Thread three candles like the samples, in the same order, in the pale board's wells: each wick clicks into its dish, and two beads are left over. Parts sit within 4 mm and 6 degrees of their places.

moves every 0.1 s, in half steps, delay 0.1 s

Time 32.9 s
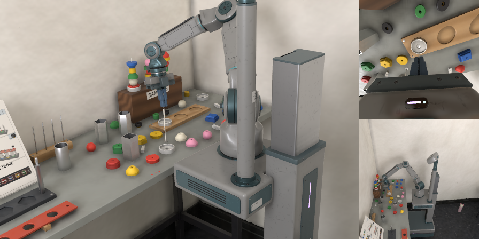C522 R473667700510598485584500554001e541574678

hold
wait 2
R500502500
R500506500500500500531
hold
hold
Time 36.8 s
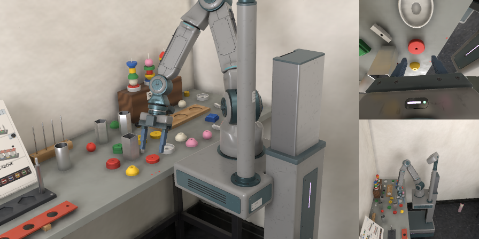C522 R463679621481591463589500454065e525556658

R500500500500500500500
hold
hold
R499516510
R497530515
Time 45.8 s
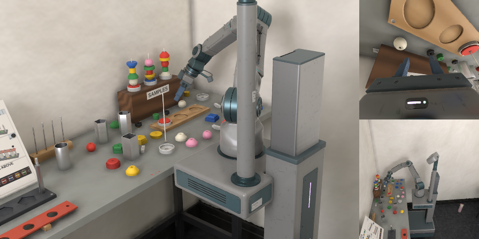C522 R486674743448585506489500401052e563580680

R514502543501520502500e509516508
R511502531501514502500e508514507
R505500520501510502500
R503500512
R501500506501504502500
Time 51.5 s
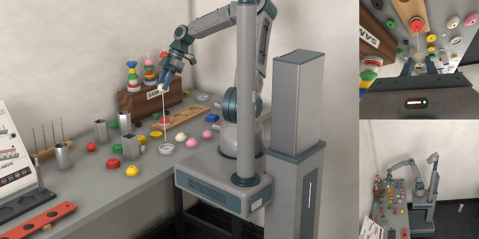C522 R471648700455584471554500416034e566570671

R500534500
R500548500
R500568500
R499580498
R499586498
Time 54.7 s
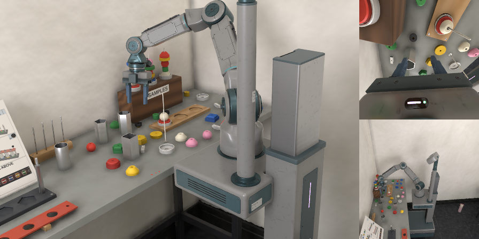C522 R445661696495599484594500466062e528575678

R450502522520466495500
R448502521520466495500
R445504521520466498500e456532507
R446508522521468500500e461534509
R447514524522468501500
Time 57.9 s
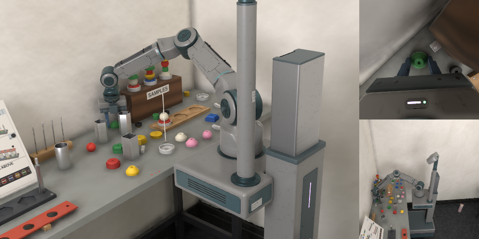C522 R419689707497598517598500521045e502600684

hold
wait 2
R503480501
R503458501
R503428501
R503408498498502501500
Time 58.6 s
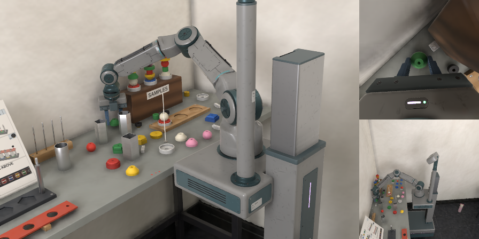C522 R419685707496598517598500521045e503597684

R515394494500508500500
R531400489500514500500
R550424478500522500500
R566454471499530498500
R579486465499536498500
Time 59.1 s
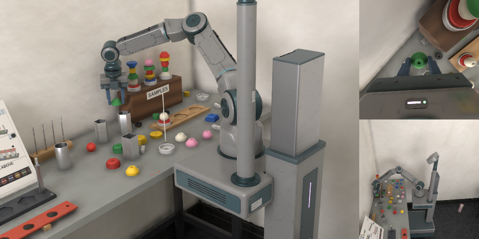C522 R425662705497598518599501512045e511583680

R583510463499538498500
R585526462500540500500
R585534462500538500500
R584536461497538499500
R585536462497538499500
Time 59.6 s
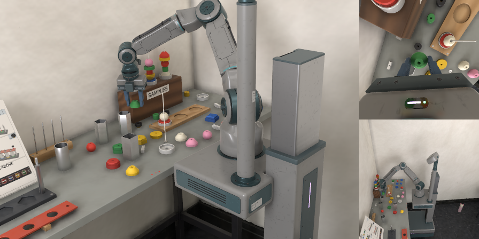C522 R446664695503598518598501478045e524571674

R583536463499538498500
R584536465500538500500
R585536471500540500500
R586536477500540500500e525476476
R587536486499538498500e525480479
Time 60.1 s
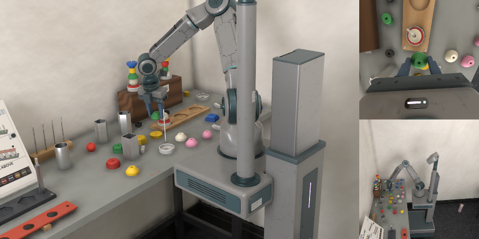C522 R468674686509598515584500446045e532563668

R589536494499538498500
R591538509498536501500
R588538520500534500500
R569534520500528500500
R547530514499520498500
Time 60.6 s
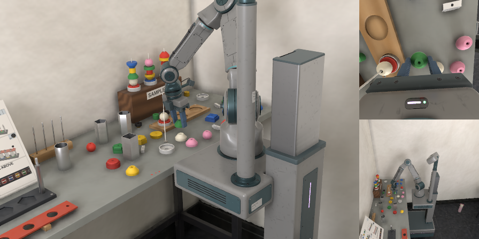C522 R491684686513599511562500422045e540561666

R527524507500510500500
R515518505500504500500e509512516
R504510502e510514517
R501506502500500500517e511514515
Re506508506
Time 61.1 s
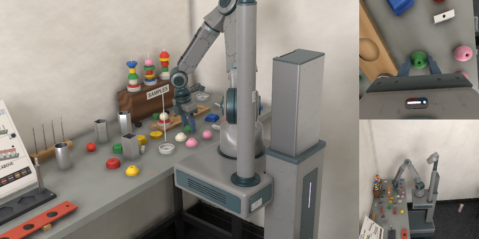C522 R498689688514599509554500416045e543564669

hold
hold
R500498500
R500484500498500504500
R499470498495502507500
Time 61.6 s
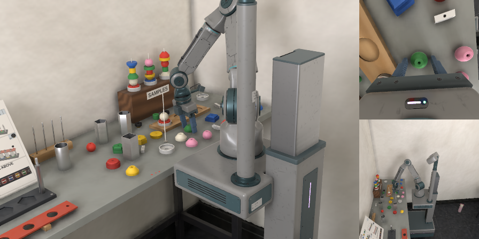C522 R498689688514599509554500416062e544564670

R497466499489502518500
R497472499485500525500
R500476500480500530500
R498476501480500530500
R497478499483500526500
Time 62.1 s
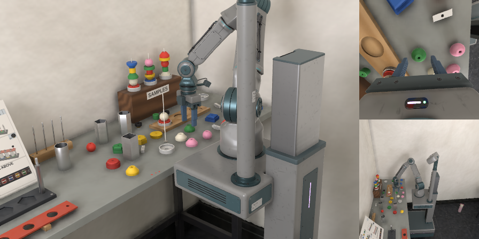C522 R498682688495600497554500416062e559563666

R499484498488500519500
R499492498493500511500
R498496501495500507500
R498498501
hold
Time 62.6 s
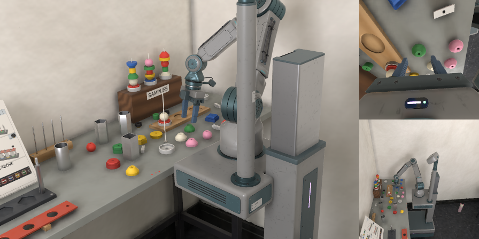C522 R498679688482598489554500416062e572569667

hold
R499500498498504504500
R499502498493510508500
R497506499490516515500
R495514499489518520500
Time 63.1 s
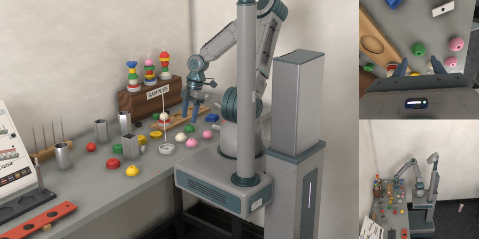C522 R498679688479597487551500414062e575570667

R495524499490518519500
R497532499491514517500
R497536499495510512500
R499534498497506506500
R499524498499502503500
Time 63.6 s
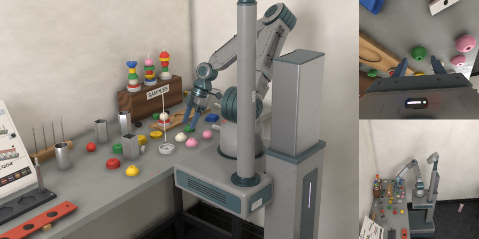C522 R497686688462591484538500408062e583579670

R498512501
hold
R500500500
R500500500500500500460
R502500499500500500460
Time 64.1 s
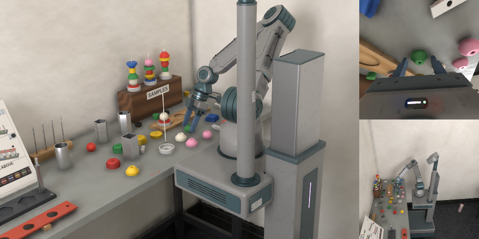C522 R497689688461591484538500408062e583581672

R500500500500500500460
R500500500500500500490
R500496500500500500490
R498478501500500500490
R492454507
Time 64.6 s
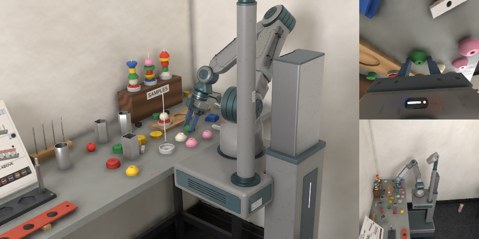C522 R497689688461591484538500408043e583581672

R482428517e504480479
R471410526e499478482
R462402534e490478487
R455402538e478480494
R452406542500500500500e470484501
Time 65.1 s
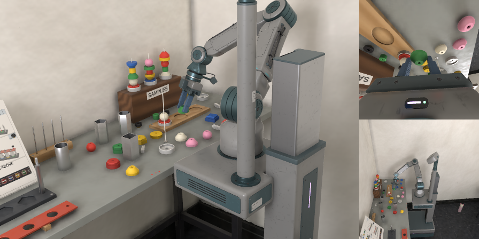C522 R491670693461591484538500408043e583575667

R453410543e466486506
R458424536e470490508
R468442528
R481464518
R488478512
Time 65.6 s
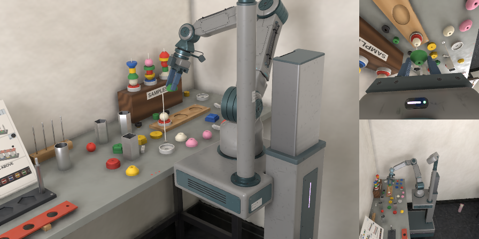C522 R480647703461591484538500408043e575571668

R492488507
R495492503
R498496501
hold
hold
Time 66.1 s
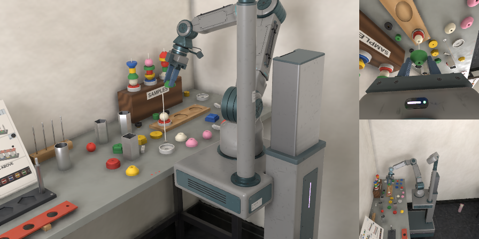C522 R479645704461591484538500408043e574571669

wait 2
R488502495
R476506491
R467508487
R466510485
R474510487
R482512492
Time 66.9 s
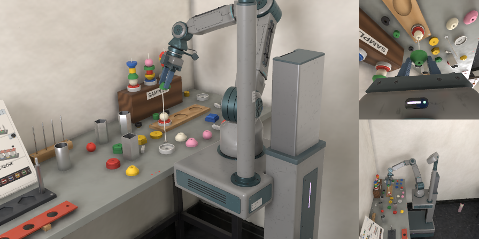C522 R473646702461591484538500408043e569570670

R491516496
R496520498
R500520500
R500522500
R500536500
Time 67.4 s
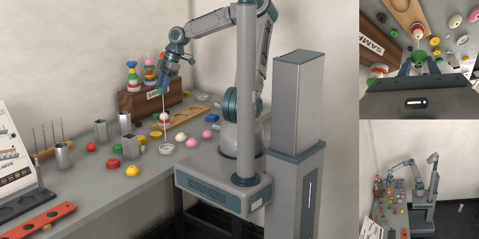C522 R470650700461591484538500408043e567571672

R502554499e498522520
R502570499e496530528
R500578500e491532528
R499568498e491526524
R499548498
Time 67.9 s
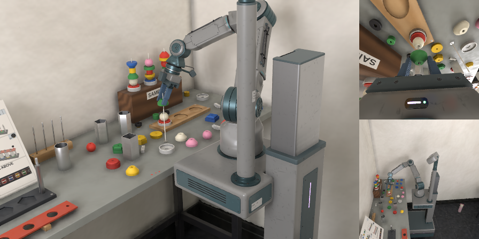C522 R470666701461591484538500408043e566577677

R502526499
R500512500500500500516
hold
R500500500
hold
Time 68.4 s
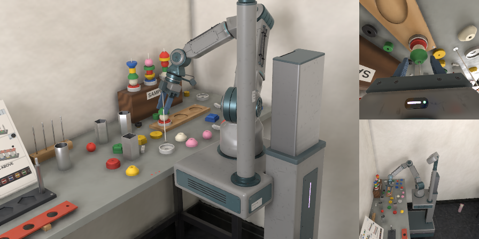C522 R470673700461591484538500408058e565580680

hold
hold
R503480501
R507462505
R511458510500502500500
R515468521500506500500
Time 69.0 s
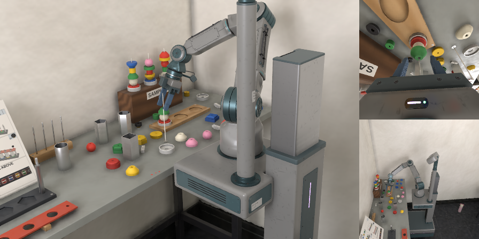C522 R471669701461591484538500408059e566578678

R524484546500514500500
R538498568500522500500
R547510588500528500500
R549516596500530500500e519522510
R552518597500530500500e518526511
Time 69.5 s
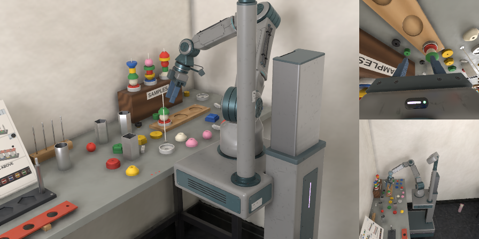C522 R480666717459591491522500402059e570578676

R553518599502530499500e513524511
R552518597502532499500e508524514
R550518598500532500515
R553520599500532500500
R553518599502532499500
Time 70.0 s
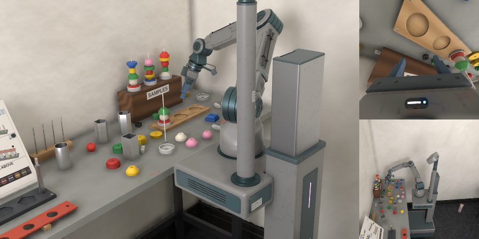C522 R494670742458591502494499400074e573585680

R553518599502530499500
R552518597502530499500
R552520597502530499500
R550516594502530499500
R540514576502526499500
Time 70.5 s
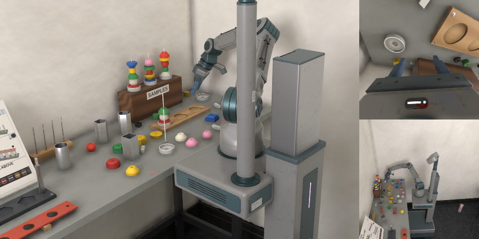C522 R508675768460591514467500406074e572594686

R531512558502520499500
R519506537502512499500
R514504524500508500500
R506500515
R503500510
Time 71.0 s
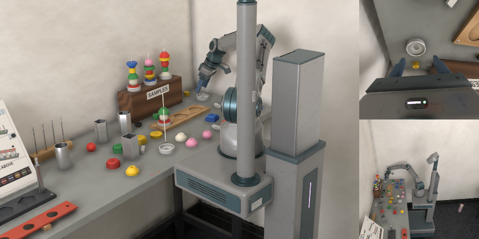C522 R515677779463591519455500411074e569601690

R500500504502502499500
hold
R499500498500500500500
hold
hold
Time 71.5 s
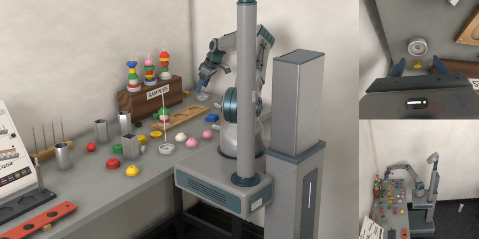C522 R515677780463591519454500411074e568601690

hold
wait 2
R501518502
R505536504
R504542502
R501532502
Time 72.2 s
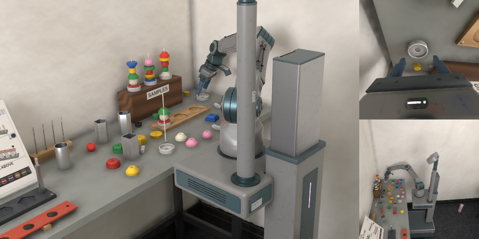C522 R515681781463591519454500411074e568604691

R500520500
R500510500
hold
R500500500
hold
